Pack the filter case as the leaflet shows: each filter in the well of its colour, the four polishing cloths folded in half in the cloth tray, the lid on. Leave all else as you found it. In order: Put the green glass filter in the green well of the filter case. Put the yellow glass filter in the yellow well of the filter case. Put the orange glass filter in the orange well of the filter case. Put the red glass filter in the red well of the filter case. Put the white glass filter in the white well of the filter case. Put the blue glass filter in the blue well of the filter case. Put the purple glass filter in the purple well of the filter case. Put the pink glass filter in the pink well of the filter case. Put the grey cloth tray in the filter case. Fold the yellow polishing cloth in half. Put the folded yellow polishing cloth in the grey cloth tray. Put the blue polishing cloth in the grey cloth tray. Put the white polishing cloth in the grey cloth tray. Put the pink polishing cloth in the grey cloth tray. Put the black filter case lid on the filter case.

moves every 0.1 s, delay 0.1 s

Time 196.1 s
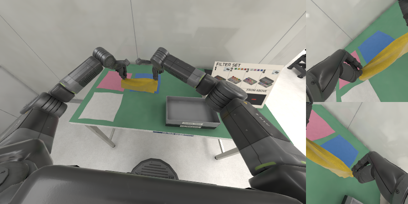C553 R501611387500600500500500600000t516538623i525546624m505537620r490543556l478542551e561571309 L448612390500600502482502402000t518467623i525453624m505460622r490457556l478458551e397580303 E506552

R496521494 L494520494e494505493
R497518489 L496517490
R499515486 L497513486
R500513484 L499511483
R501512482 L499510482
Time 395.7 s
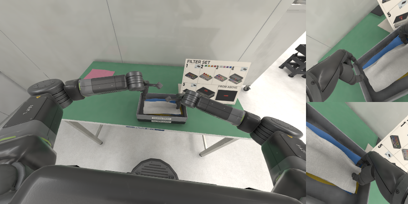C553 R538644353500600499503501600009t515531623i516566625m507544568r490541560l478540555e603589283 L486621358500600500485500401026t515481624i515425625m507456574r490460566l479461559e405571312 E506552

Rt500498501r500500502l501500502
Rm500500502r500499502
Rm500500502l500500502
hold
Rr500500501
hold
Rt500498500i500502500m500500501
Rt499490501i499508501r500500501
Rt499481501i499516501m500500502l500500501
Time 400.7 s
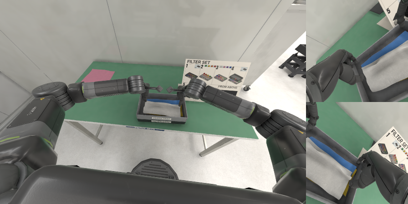C553 R538627353500600499503501600044t515506625i515587625m507543574r490540566l479539560e605582286 L486628359500600500485500401026t515481624i515425625m507456574r490460566l479461559e406574312 E506552

L501518500
L500514500
L501510499
L500510499
L500510499
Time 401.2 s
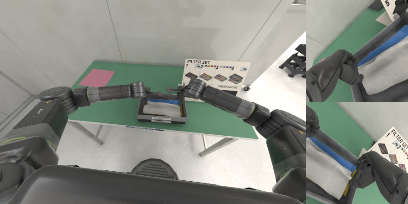C553 R538627353500600499503501600044t515506625i515587625m507543574r490540566l479539560e605582286 L487636359500600500485500401026t515481624i515425625m507456574r490460566l479461559e407578311 E506552

L499510500
L500508499e501501500
L500507499
hold
hold
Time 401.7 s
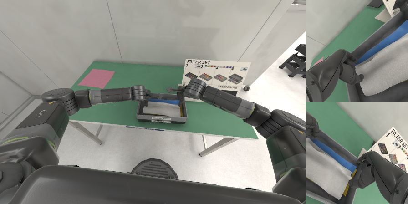C553 R538627353500600499503501600044t515506625i515587625m507543574r490540566l479539560e605582286 L487641359500600500485500401026t515481624i515425625m507456574r490460566l479461559e408580311 E506552

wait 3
L499499498t500497500i500501501
Lt500495500i500504501
L500499497t500495500
L500499497t500496500i500506500
L500499497t500496500i500507500
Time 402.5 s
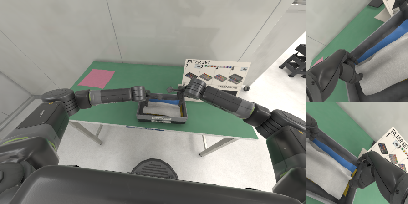C553 R538627353500600499503501600044t515506625i515587625m507543574r490540566l479539560e605582286 L487641358500600500485500401019t515476624i515429626m507456574r490460566l479461559e408580311 E506552

L499499497t500496500i500507500
L499499497t500496500i501507500
L499499497t500496500i501507500
L500499497t500496500i501507500
L500499497t499495500i500507500
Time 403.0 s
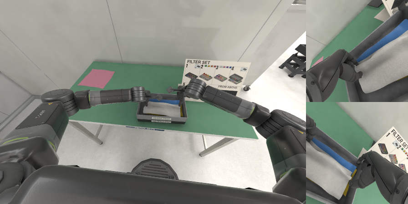C553 R538627353500600499503501600044t515506625i515587625m507543574r490540566l479539560e605582286 L486641358500600500485500401009t515471625i516439626m507456575r490460566l479461559e407581310 E506552

L500499497t499495500i500507500
L500499497t500495500i501507499
Lt500495500i501507498
L500499497t500495500i501506498
Lt500494500
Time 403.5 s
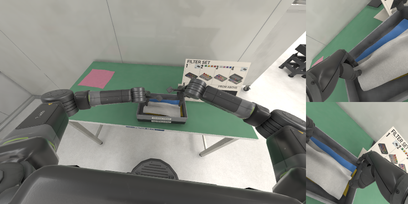C553 R538627353500600499503501600044t515506625i515587625m507543574r490540566l479539560e605582286 L487641357500600500485500401000t515465625i517449625m507456575r490460566l479461559e407581310 E506552

Lt500493499
Lt500494499i500501500
Lt501488496i501509497m500500499r500500499
Lt502480493i503517493m500500497r500500497l500500497
Lt503474489i504523489l501500497
Lm500500497r500500497
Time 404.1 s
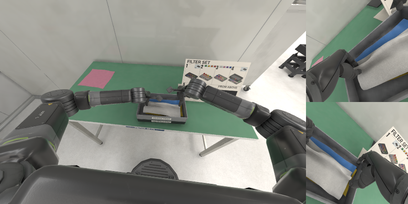C553 R538627353500600499503501600044t515506625i515587625m507543574r490540566l479539560e605582286 L487641356500600500485500401000t515462625i518448626m507456572r490460564l478461557e407581310 E506552

Lm500500497r500500497l501499498
Lm500500497r500500497l501499498
L499498499m500500497r500500497l500500498
L499495499m500500497r500500497l500500498
L500492499m500500497l500500498
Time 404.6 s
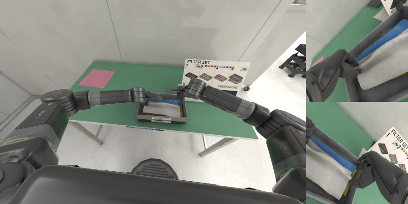C553 R538627353500600499503501600044t515506625i515587625m507543574r490540566l479539560e605582286 L486641356500600500485500401000t515462625i518448626m507456568r491460560l479460554e407581310 E506552

L500491499m500500497r499499498l500499498
L500491499m500500497
L499491500l500499499
L500491499m500499498r500499499l500499499
L500491499
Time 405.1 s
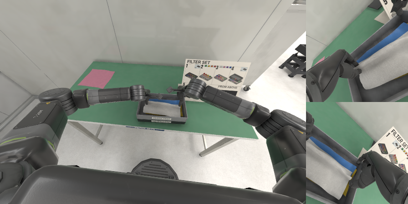C553 R538627353500600499503501600044t515506625i515587625m507543574r490540566l479539560e605582286 L486637356500600500485500401000t515462625i518448626m507456563r490459557l478459552e406579310 E506552

L500493499r500498499
hold
hold
hold
L500496500
L500493502
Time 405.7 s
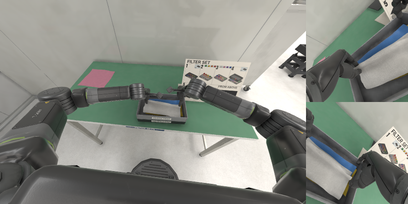C553 R538627353500600499503501600044t515506625i515587625m507543574r490540566l479539560e605582286 L486635356500600500485500401000t515462625i518448626m507455562r490457556l478458551e406578311 E506552

L500490504
L500490506
L501493507
L501498508
L501502509
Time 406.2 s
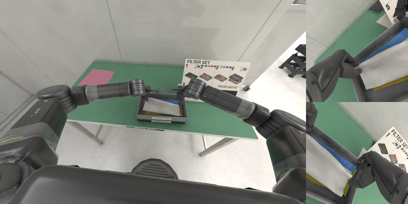C553 R538627353500600499503501600044t515506625i515587625m507543574r490540566l479539560e605582286 L487632359500600500485500401000t515462625i518448626m507455562r490457556l478458551e407577312 E506552

L500503508
L500503507e502498502
L500503505
L500501503501500500500
hold
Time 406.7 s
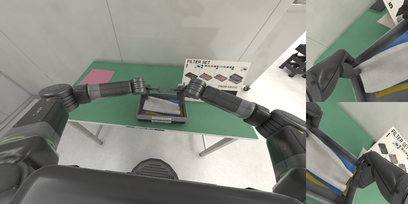C553 R538626353500600499503501600044t515506625i515587625m507543574r490540566l479539560e605582286 L487633363500600500485500401000t515462625i518448626m507455562r490457556l478458551e408576312 E506552

hold
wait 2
L500501503
L500503505
L500506505
L500507502
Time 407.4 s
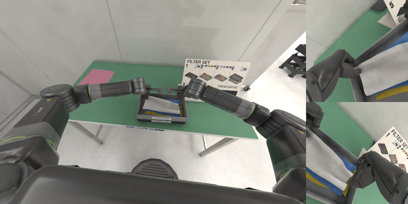C553 R538626353500600499503501600044t515506625i515587625m507543574r490540566l479539560e605582286 L487634365500600500485500401000t515462625i518448626m507455562r490457556l478458551e409577313 E506552

L500508499
L499507495
L499507493
L499506492
L499505492
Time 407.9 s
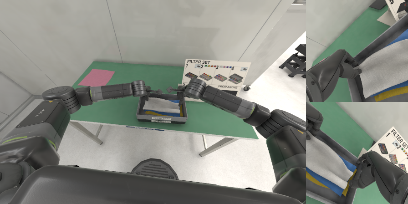C553 R538626353500600499503501600044t515506625i515587625m507543574r490540566l479539560e605582286 L487638364500600500485500401000t515462625i518448626m507455562r490457556l478458551e409579312 E506552

L499504491
L499503491
L499502491
hold
L500500497
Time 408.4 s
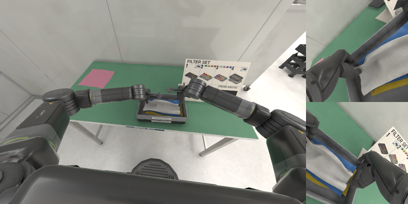C553 R538626353500600499503501600044t515506625i515587625m507543574r490540566l479539560e605582286 L487641360500600500485500401000t515462625i518448626m507455562r490457556l478458551e408581311 E506552

hold
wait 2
L500496497
L500494495
L500494493
L499495492
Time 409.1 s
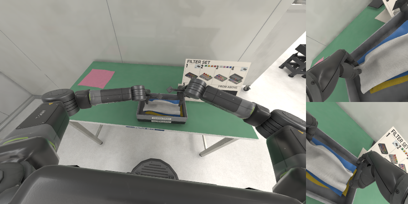C553 R538626353500600499503501600044t515506625i515587625m507543574r490540566l479539560e605582286 L487640359500600500485500401000t515462625i518448626m507455562r490457556l478458551e407581310 E506552

L499497490
L499498490
L500500490e498498500
L499500492
L500499495
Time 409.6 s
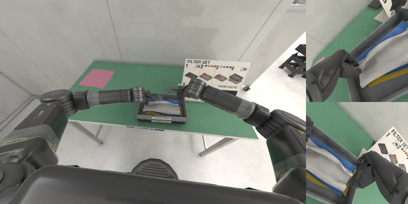C553 R538626353500600499503501600044t515506625i515587625m507543574r490540566l479539560e605582286 L486639355500600501485501401000t515462625i518448626m507455562r490457556l478458551e406581310 E506552

hold
L500499499
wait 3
R500499498t500504500i500494500 L500497502
R500500497t500510500i500488500 L500496504
R499501495499500499500t500511500i500488500 L501495506
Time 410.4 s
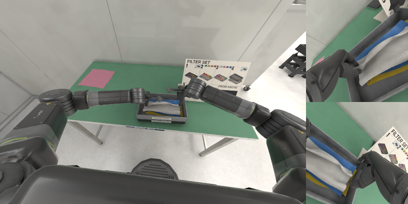C553 R538626353500600499503501600043t515507625i515586625m507543574r490540566l479539560e605582286 L486639354500600500485500401000t515462625i518448626m507455562r490457556l478458551e406580310 E506552

R499502494499499499500t500510500i500488500e501497500 L501496506t502476490i503522490
R498502493499499500500t500509500i500495500 L500496505t501484493i501514494m500501503r500500502l500501501
R499502493t500508500i500496500 L500498503t500501498i499496499m500502507r500501504l500501503
R498503493499499500500t500503499i500494499l500500499 L500499501t501512499i499484500m500500508r500501506l501503506
R499502493499499500500t500501500i499498500 L500499501t500514500i498482500m500501504r500501504l501502507
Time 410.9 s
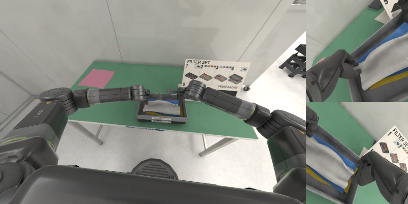C553 R537628350500600498502502600020t515522625i515571625m507543574r490540566l479539560e605582285 L487638357500600500485500401000t515463624i516448625m507456566r490458558l478459552e407579311 E506552

R499502493499499500500t500503499i500498499 L500499501i499486500m500500502
R499502493499499500500t501512498i501491498m500500498r500500498l500501498 L500499501t500505500i500495500m500500502r500500502l500500502
R498503493t500501500i500499500m499500500r499500500l500500501 L500499501t500501500i500499500l500500501
R498503493499500500500t500505499i500495499m500500499r500500499l500500499 L500499501m500500502r500500502
R499503493498500500500t499495501i499506501m500500501r500500501l500500501 L500499501m499500502r500500502
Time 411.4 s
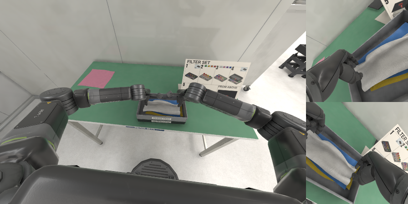C553 R537630347500600496500504600008t516530623i516563624m506543573r490540565l479539558e606583284 L487638358500600500485500401018t515476624i515430625m507456572r490459564l478461559e407579311 E506552

R499502493t500496501r500500501 L500499501i500501500
R499502493499499500500 L500499502r500501501
R498502493 L500498501m500500501r500501501
R498502494499499500500 L500494500
R499502494 L499488499
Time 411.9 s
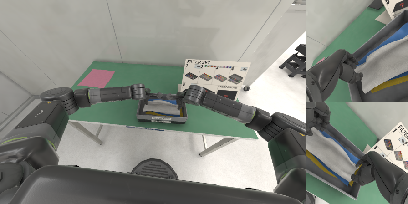C553 R536631344500600494500506600016t515525624i515568625m506543574r490540566l479539559e606584284 L487638359500600500485500401017t515476624i515430625m506457574r490460566l478461560e407579311 E506552

R499502493499499500500 L498482497
R499502493499499500500 L497477494
R498502493 L496477488
R498502494499499500500 L496479484
R499502494 L497485485
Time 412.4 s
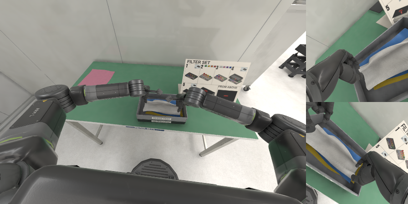C553 R536633342500600492498508600016t515525624i515568625m506543574r490540566l479539559e606585283 L486631358500600501485501401017t515476624i515430625m506457574r490460566l479461560e405576311 E506552

R499501496 L498491489
L499496493
hold
R500499499
hold
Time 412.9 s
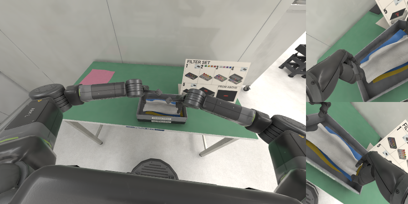C553 R535634340500600492498508600016t515525624i515568625m506543574r490540566l479539559e606585282 L485626353500600500485500401017t515476624i515430625m506457574r490460566l479461560e403575311 E506552

hold
R500502499
R500505499
R500508499
R500509499
R500510499
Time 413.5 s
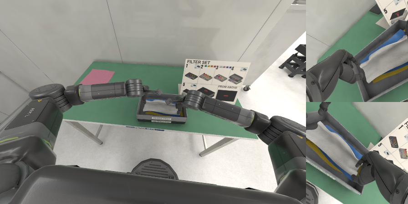C553 R535636340500600492498508600016t515525624i515568625m506543574r490540566l479539559e606586282 L485626353500600500485500401017t515476624i515430625m506457574r490460566l479461560e403575311 E506552

R499510499
R499510499
R500510499
R501509499
R500507499
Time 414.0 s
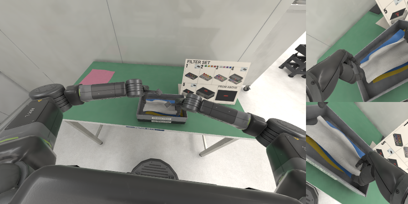C553 R535642340500600492498508600016t515525624i515568625m506543574r490540566l479539559e606589281 L485626353500600500485500401017t515476624i515430625m506457574r490460566l479461560e403575311 E506552

hold
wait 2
Rt500503500i500499500
Rt500506500i500497500
R500500499i500497500
Rt500505500i500496500
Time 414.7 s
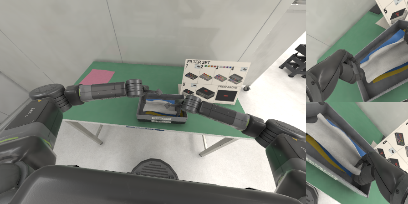C553 R535643340500600492498508600013t515528624i515568625m506543574r490540566l479539559e605589280 L485626353500600500485500401017t515476624i515430625m506457574r490460566l479461560e403575311 E506552

Rt500504500i500496500
Rt500504500i500496500
Rt500504500i501496500
Rt500504500i501496500
Rt499505500i500496500
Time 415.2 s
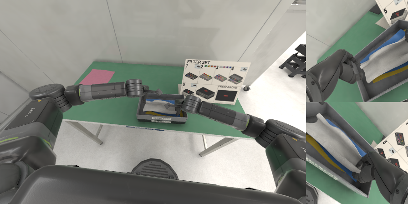C553 R535644340500600492498508600003t515535625i515562625m506543574r490540566l479539559e605590280 L485626353500600500485500401017t515476624i515430625m506457574r490460566l479461560e403575311 E506552

Rt500505500i500496500
Rt500505500i500495500
Rt500506500i501495500
Rt500507500i501495500
Ri501494499
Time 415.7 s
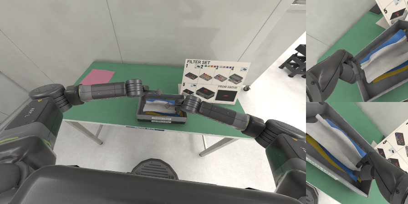C553 R535644340500600492498508600000t515540625i516557626m506543574r490540566l479539559e605590280 L485626353500600500485500401017t515476624i515430625m506457574r490460566l479461560e403575311 E506552

Rt500506499i501493499
Rt499507498i500495499
Rt500515495i502488496m500500499r500500499l500500499
Rt501524492i503480492m500500497r500500497l500500497
Rt502530488i505475489l501500497
